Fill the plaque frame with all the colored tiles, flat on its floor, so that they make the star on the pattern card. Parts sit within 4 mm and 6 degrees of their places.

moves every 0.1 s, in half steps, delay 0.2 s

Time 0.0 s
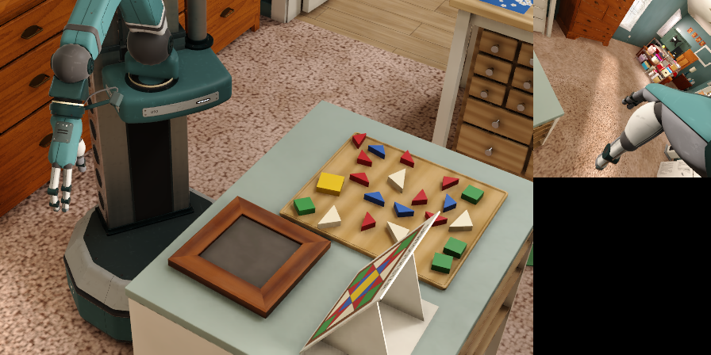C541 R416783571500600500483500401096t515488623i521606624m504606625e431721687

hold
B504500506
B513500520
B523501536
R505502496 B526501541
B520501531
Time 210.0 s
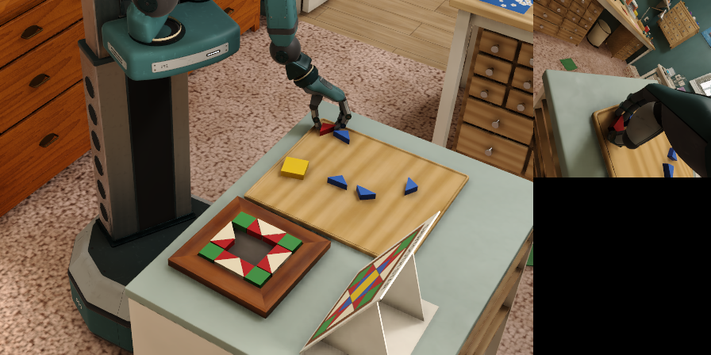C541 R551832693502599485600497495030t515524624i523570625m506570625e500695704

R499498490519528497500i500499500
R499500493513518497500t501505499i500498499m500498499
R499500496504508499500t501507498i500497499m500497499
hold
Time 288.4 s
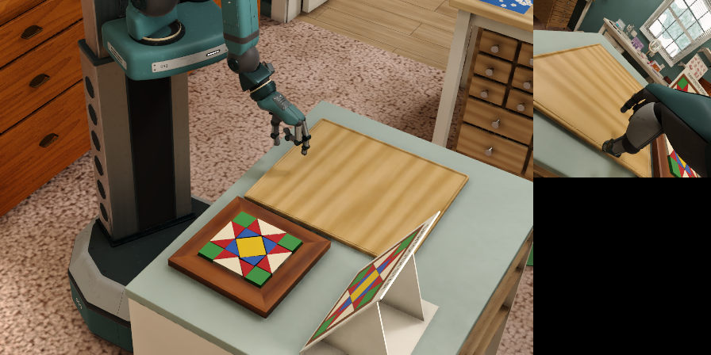C541 R528826662510599491582487445042t515508625i515585626m506544574e485689687

R511538509
R513524499502500499500
R517510493
R522504489
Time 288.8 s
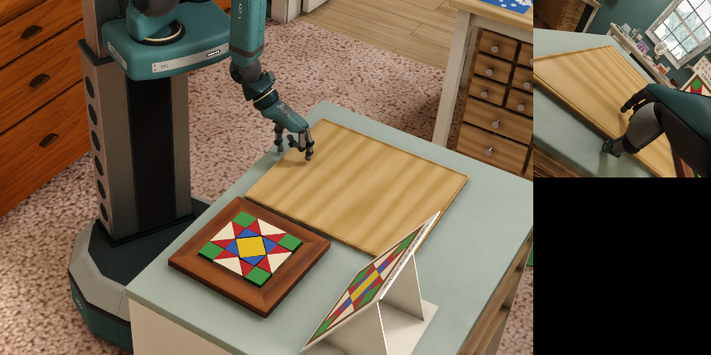C541 R530833664511599493583487445042t515508625i515585626m506544574e493697684

R526500485
R533498479
R538500477t501508500
R537500478499498498500t501509500
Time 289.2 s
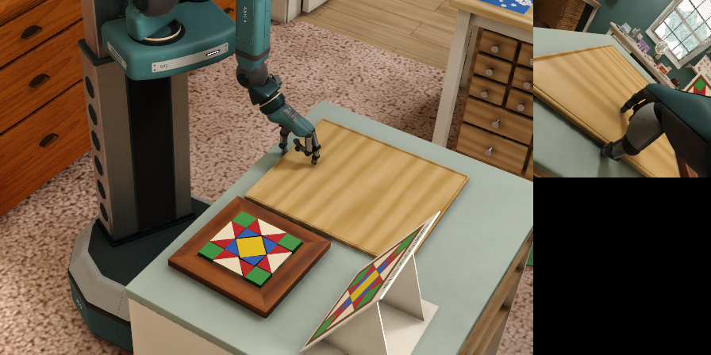C541 R535834661511599493583487445047t514502624i515585626m506544574e494698684

R532498482t501510500
R526498485t501509500
R518500490t501509500
Rt501508500
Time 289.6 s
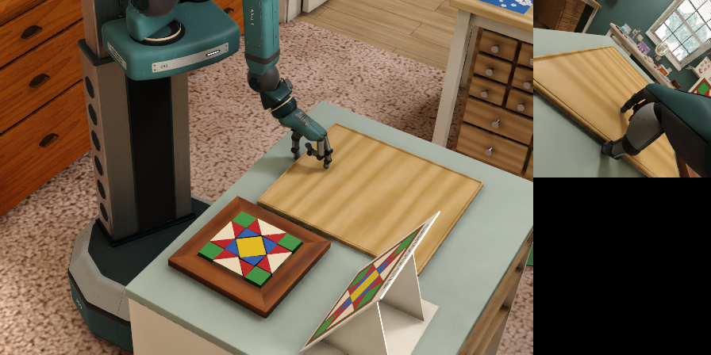C541 R542834658511599493583487446043t515507624i515585626m506544574e495699683

hold
Rt500507500
R500498500
R497498505
R496498514500498500500
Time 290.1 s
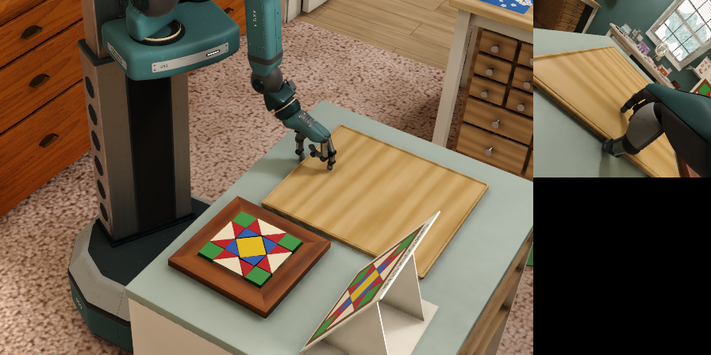C541 R542834658511599493583487446040t515509624i515585626m506544574e496699683

R509500529500492500500
R524500540500488500500
R528502534500490500500t500501500
R524500521500492500500t500499500
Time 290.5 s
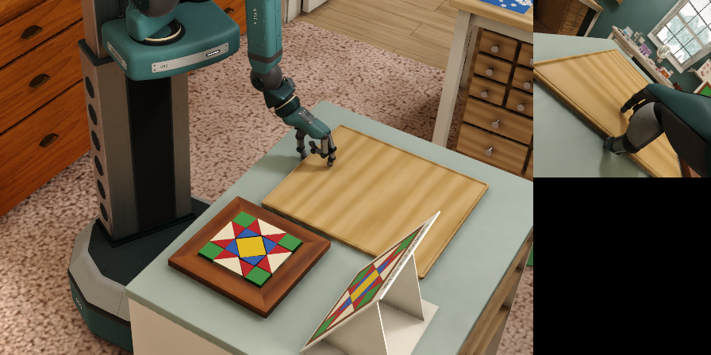C541 R545834664512599493586487451036t515513624i515585626m506544574e497699686

R521500506
R522500494t501500500
R528500489
R533498487
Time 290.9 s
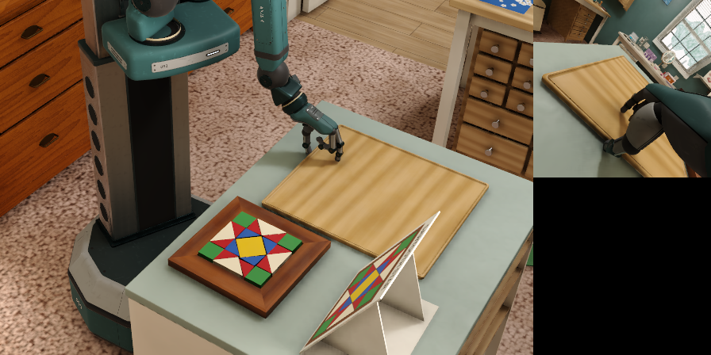C541 R548834665511599494587487453043t514506624i515585626m506544574e498699688

R535500485
R535500485500500500500t501507500
R531500486
R523500490t501507500
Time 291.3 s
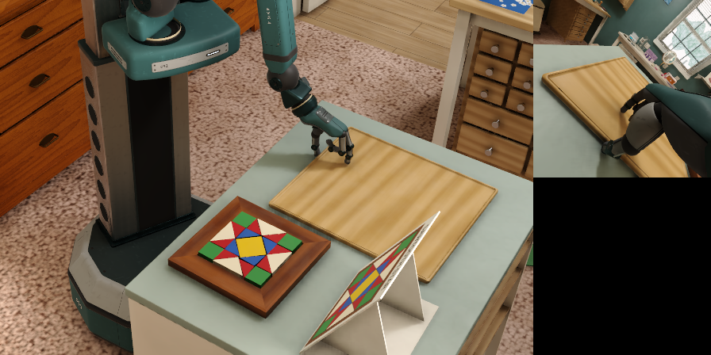C541 R555834662511599494587487453043t516506624i515585626m506544574e500701687

R513500494t500507500
hold
Rt499508500
hold
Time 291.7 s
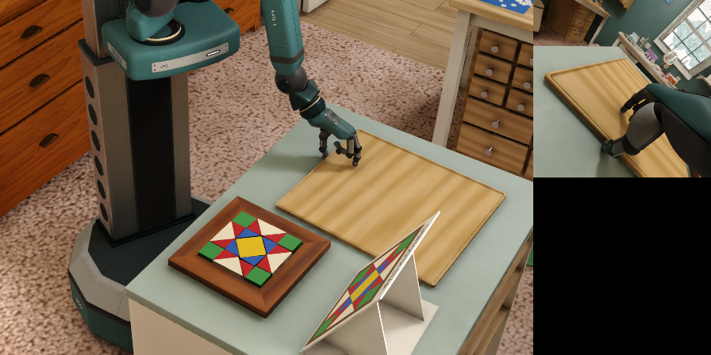C541 R557834661511599494587487453042t516507624i515585626m506544574e500702687

R502496499
R498488501t499508500
R497474503
R494450502
R490430498t500496501i500506500
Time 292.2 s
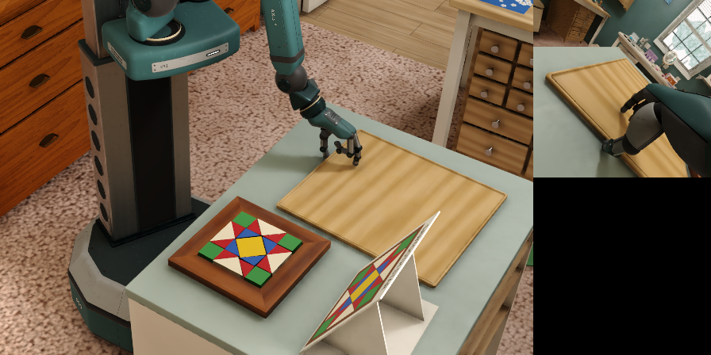C541 R557832661512599494587487453039t515510624i515585626m506544574e499700688

R470424490502504506500t500489501i500507500
R446428481506510510500t500489500
R427442474509514513500
R421456471509516513500t500497499
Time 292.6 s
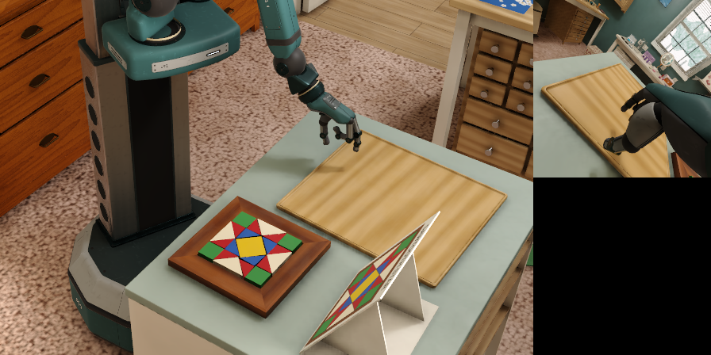C541 R553819660509599495587489451045t515507625i515591626m506544574e487688692

R436470476506512510500t500498500
R457482482504508507500t500499500
R478492490502504506500
hold
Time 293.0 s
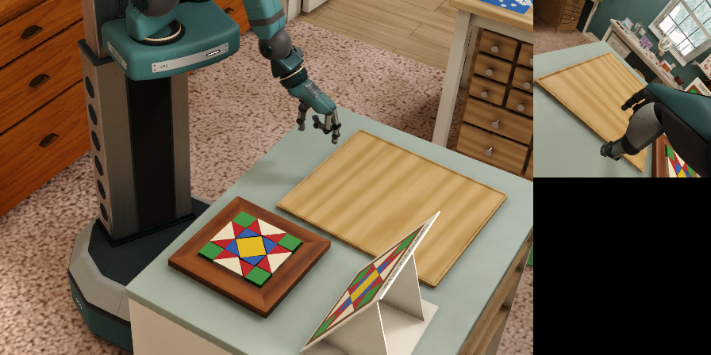C541 R539810656501600499582499443051t515502624i515592626m506544574e476682695

R497500497
hold
R499500498
hold
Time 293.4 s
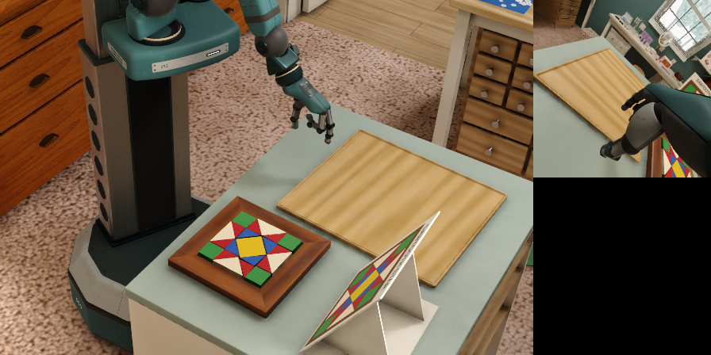C541 R538810655500600500581500442051t515502624i515592626m506544574e475681695

hold
hold
hold
hold
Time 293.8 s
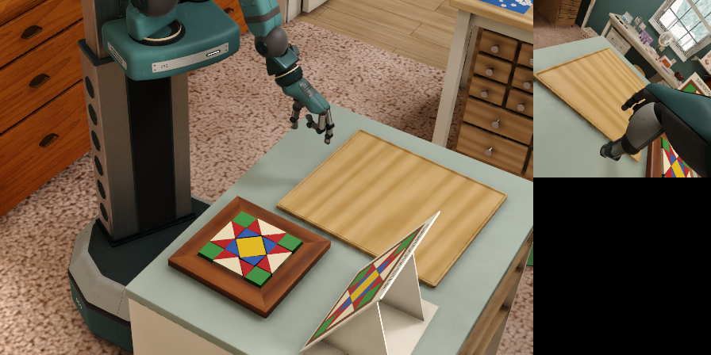C541 R537810655500600500581500442051t515502624i515592626m506544574e475681695

hold
hold
hold
hold
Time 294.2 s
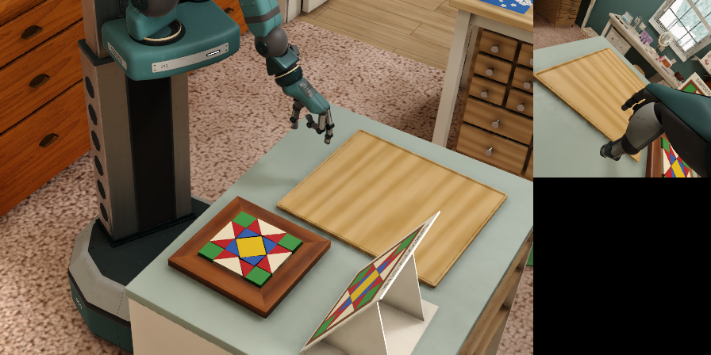C541 R537810655500600500581500442051t515502624i515592626m506544574e475681695

done
